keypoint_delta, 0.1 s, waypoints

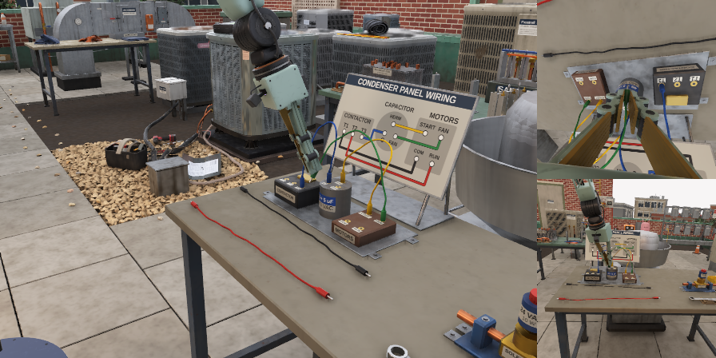R 102 387 1098, 38 92 -3, -27 15 95, 10. Base. Camera 535, 0 36 93, 100 1 0

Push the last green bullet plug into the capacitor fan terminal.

R505502481527488536529484516 B500500500
